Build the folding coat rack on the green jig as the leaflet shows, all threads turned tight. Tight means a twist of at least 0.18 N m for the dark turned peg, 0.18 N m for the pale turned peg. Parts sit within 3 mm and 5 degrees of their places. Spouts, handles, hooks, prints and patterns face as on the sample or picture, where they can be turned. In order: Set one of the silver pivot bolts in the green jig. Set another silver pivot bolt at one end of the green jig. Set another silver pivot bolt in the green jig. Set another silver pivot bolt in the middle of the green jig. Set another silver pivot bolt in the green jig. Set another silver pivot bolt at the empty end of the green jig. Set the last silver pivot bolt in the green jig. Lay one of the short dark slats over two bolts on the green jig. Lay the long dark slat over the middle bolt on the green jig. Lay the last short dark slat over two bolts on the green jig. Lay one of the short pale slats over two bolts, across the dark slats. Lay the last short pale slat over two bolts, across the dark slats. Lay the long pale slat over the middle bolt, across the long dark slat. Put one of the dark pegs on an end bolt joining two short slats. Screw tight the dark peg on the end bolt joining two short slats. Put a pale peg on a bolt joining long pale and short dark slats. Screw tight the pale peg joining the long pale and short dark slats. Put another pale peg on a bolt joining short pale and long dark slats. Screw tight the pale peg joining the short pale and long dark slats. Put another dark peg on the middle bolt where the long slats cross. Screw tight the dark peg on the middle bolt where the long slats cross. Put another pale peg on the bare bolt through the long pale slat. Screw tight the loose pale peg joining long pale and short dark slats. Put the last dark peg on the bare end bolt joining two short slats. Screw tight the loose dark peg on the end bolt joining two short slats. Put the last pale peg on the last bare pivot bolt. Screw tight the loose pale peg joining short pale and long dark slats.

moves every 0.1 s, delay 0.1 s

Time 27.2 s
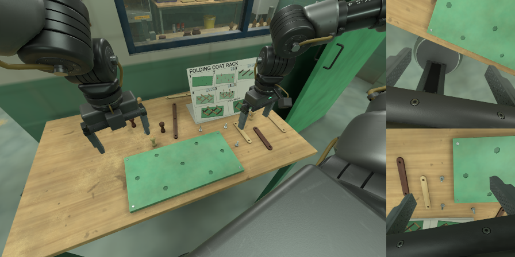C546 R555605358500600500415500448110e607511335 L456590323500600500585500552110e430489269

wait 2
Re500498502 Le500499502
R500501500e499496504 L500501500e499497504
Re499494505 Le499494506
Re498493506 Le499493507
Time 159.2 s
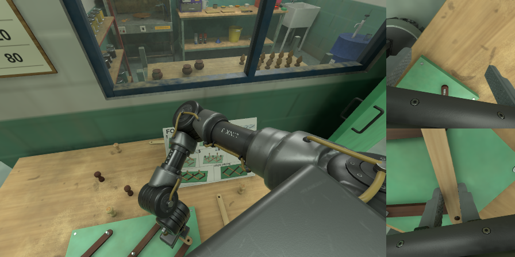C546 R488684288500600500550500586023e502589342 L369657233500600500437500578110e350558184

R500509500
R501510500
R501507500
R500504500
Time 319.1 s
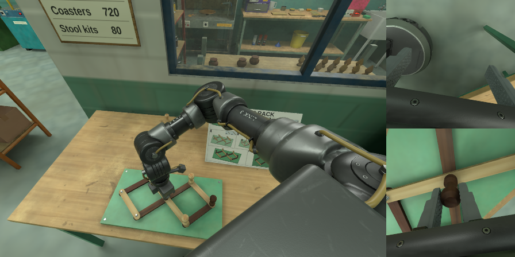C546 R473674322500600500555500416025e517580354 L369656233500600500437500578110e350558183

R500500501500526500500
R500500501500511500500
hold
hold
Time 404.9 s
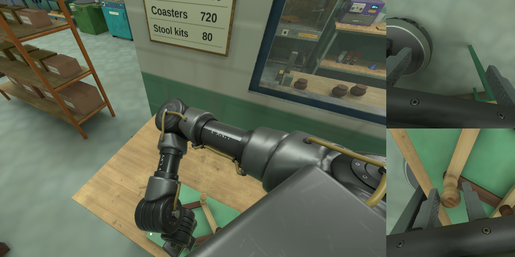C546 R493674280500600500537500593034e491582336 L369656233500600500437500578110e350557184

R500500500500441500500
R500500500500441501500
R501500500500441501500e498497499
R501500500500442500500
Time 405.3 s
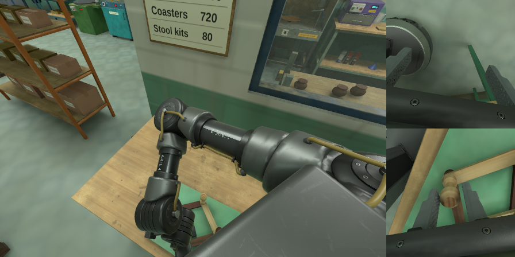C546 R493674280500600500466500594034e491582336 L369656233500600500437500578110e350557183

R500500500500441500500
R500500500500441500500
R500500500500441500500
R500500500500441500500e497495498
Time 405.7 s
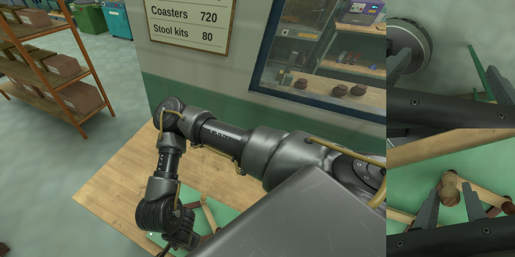C546 R493674279500600500404500528034e491581336 L369656233500600500437500578110e350557183

R500500500500441500500
R500500500501441500500
R500500500500449500466
R500500500500487500500
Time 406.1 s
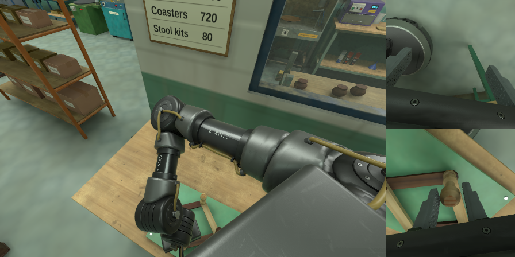C546 R493674280500600500413500450034e489580335 L369656233500600500437500578110e350557184

R501500500500529500500
R501500500500553500500
R500500500500558500500e501501501
R500500500500559500500
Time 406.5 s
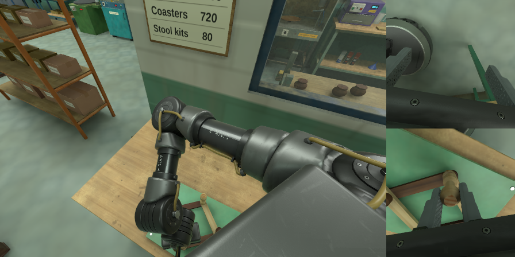C546 R493674280500600500400500505025e490580335 L369656233500600500437500578110e350557183

R500500500500559500500
R500500500499557501500
R500500500499557501500e502500502
R499500500500558501500
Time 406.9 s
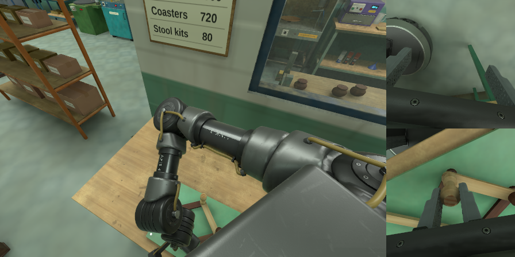C546 R493674280500600500435500576025e491581336 L369656233500600500437500578110e350558183

R499500500500559500500
R499500500500558500500
R499500500500558501500
R499500500500558501500
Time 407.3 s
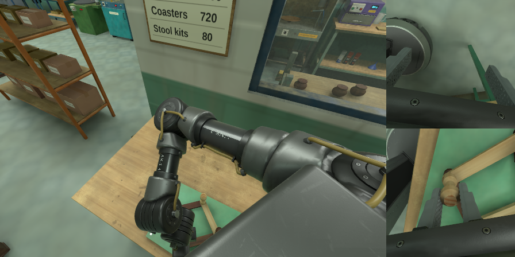C546 R493674280501600500513500599025e491582336 L369656233500600500437500578110e350557184

R499500500500558501500
R499500500500558501500e501501501
R499500500500558501500
R499500501500558500500
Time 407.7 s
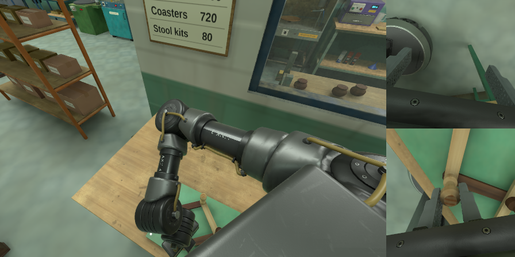C546 R493674279500600500575500566025e491583336 L369656233500600500437500578110e350558184

R499500501499558501500
R499500501499559501500
R499500501500557501500e502502502
R499500501500551501500
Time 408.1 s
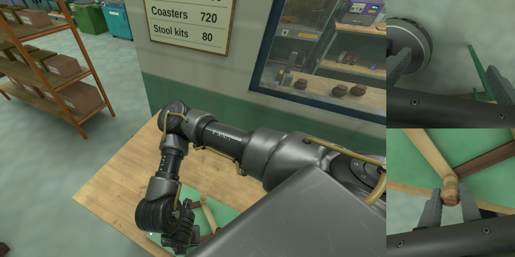C546 R493674279500600500598500480025e493585336 L369656233500600500437500578110e350558184

R500500502500541501500
R500500502500525501500
R500500502500510500500
hold
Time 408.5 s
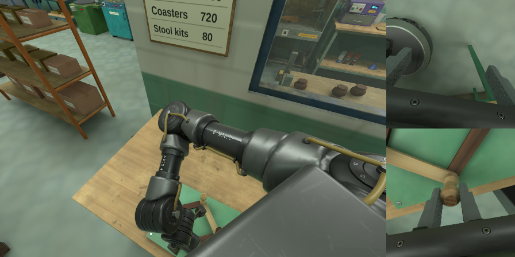C546 R493674279500600500583500445025e493585337 L369656233500600500437500578110e351557184

hold
R500500502500517500500
R500500502500534500500e500499500
R500500502500541500500
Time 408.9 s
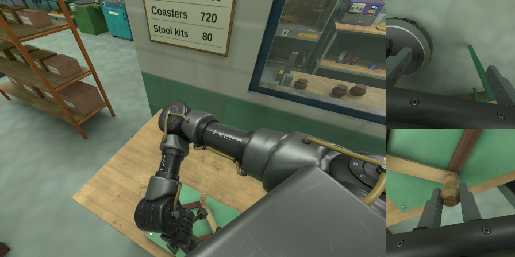C546 R493674279500600500568500427025e493585337 L369656233500600500437500578110e350557184

R500500502500538500500e498495500
R501500501500525500500
hold
hold
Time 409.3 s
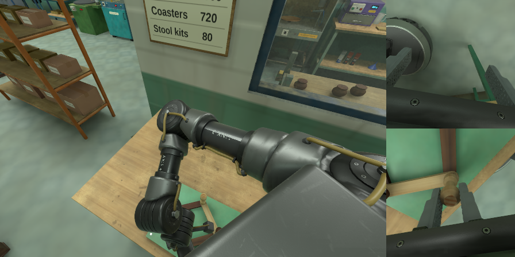C546 R493674279500600500539500408025e493584336 L369656233500600500437500578110e350557184

hold
R501500501500501500514
hold
hold
R500500501
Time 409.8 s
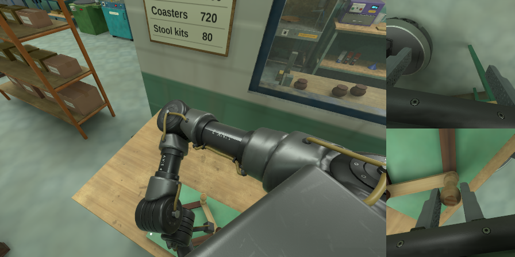C546 R493674279500600500538500407039e493584336 L369656233500600500437500578110e350557184

R500499500500500500511
R500492500
R500483500
R500471502e487468498
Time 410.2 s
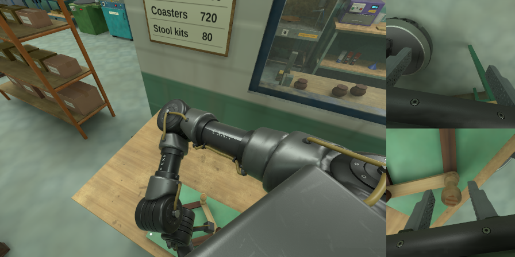C546 R493672280500600500538500407050e492581336 L369656233500600500437500578110e350557183

R501460505e483447498
R501454514e493436507
R502454524e513440519
R503462537
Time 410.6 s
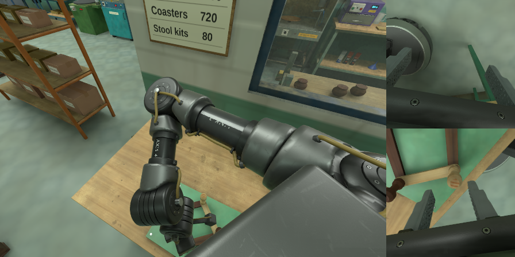C546 R493658282500600500538500407050e488564337 L369656233500600500437500578110e351557184

R504472548
R505484555
R507493557
R513498555
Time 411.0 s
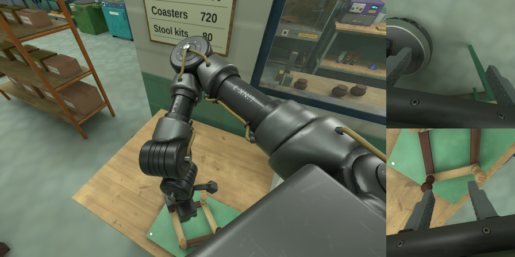C546 R494646300500600500538500407050e507549352 L369656233500600500437500578110e350557183

R520500552
R531500545501500500500
R541500538
R549500527
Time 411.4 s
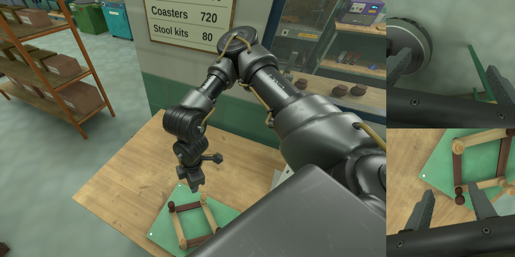C546 R505645323500600500538500407050e543547364 L369656233500600500437500578110e351557183

R554500519
R556500513
R556500510
R551500508
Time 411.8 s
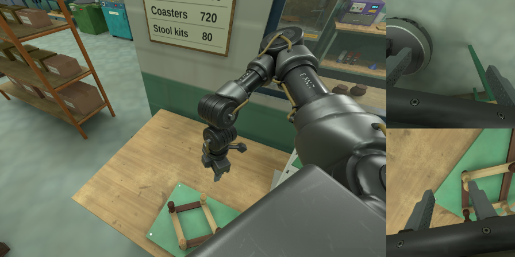C546 R526646331500600500538500407050e573549363 L369656233500600500437500578110e350557183

R545500507
R534500506
R522500504
R510500502
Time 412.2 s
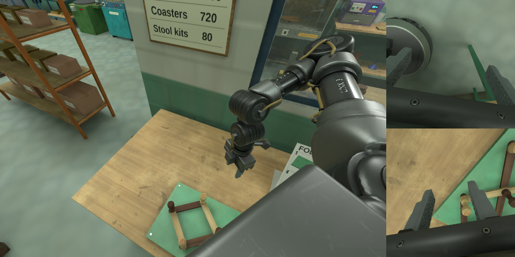C546 R542646333499600500538500407050e590550358 L369656233500600500437500578110e350558183

hold
hold
hold
R501500500
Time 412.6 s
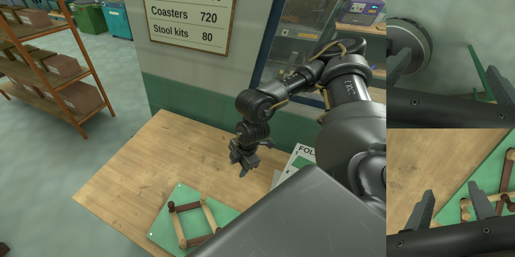C546 R545646334500600500538500407050e595551356 L369656233500600500437500578110e350557183

hold
hold
hold
hold
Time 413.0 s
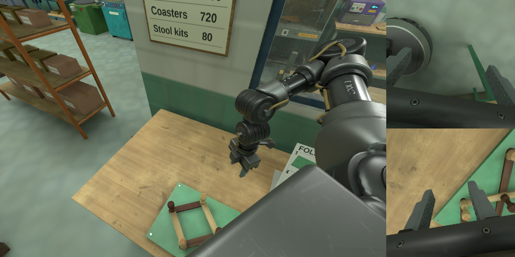C546 R545646334500600500538500407050e594551356 L369656233500600500437500578110e350558184

hold
hold
hold
hold
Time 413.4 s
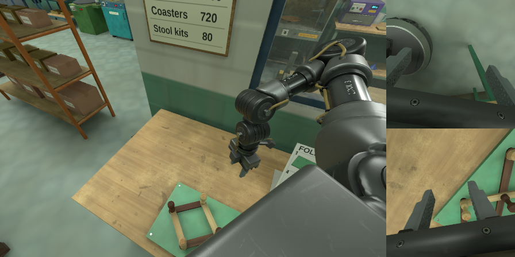C546 R545646334500600500538500407050e594551356 L369656233500600500437500578110e350557184

hold
hold
hold
hold
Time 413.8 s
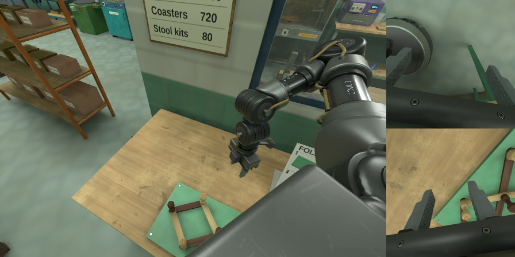C546 R545646334500600500538500407050e594551356 L369656233500600500437500578110e350557183

done
